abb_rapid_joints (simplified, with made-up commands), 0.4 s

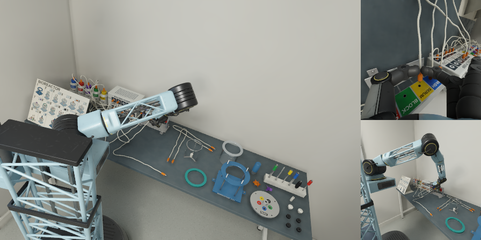R joints 62 70 44 94 -4 37 -110, 716 -201 909, 23 60 -76, 17 75 64, 0, tips 0 -14 158, 30 121 161, 0 9 160, -30 118 162. Torso joints 649. Base. Camera -588 -432 2015, 78 1 -62, 15 -97 17
MoveAbsJ [62.1,69.9,44.0,94.2,-4.3,37.4,-109.9], v10, fine, tool0;
g_MoveTo 0.0;
Set_thumb [0.0,-13.9,157.5];
Set_index [30.3,120.7,160.6];
Set_middle [0.0,9.0,160.2];
Set_ring [-30.3,117.7,162.1];
Set_torso [648.6];
Set_base [0.0,0.0,0.0];

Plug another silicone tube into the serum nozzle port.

MoveAbsJ [61.2,70.6,43.8,92.1,-4.3,39.4,-109.6], v30, fine, tool0;
Set_thumb [0.0,-11.0,155.9];
Set_index [30.3,120.9,160.5];
Set_middle [0.0,4.1,157.8];
Set_base [-0.1,0.0,0.0];
